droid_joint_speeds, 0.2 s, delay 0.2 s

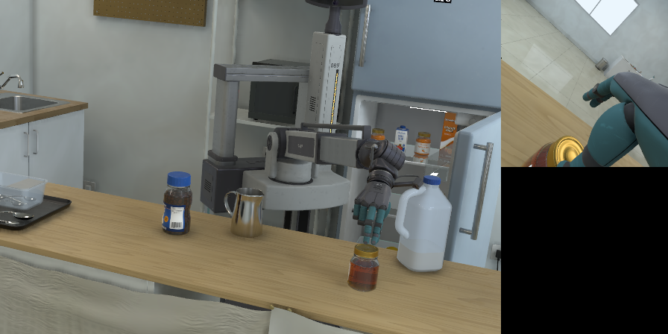R joints 11 101 253 -33 -58 41, 880 -243 134, 19 -20 -96, 68 -68 28, 88, tips 15 -4 122, 24 99 121, 6 99 123, -8 31 76, -18 32 67. Torso joints 508. Camera 2077 -1174 670, -87 43 -25, 43 90 8

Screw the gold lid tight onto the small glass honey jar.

[0.34, 0.03, 0.009, 1.97, -0.04, -2.36, 0.05, 0.000, 0.000, 0.000, 0.000, 0.000, 0.000, 0.000, 0.000, 0.000, 0.000, 0.000, 0.000, 0.000, 0.000, 0.000, 0.000]
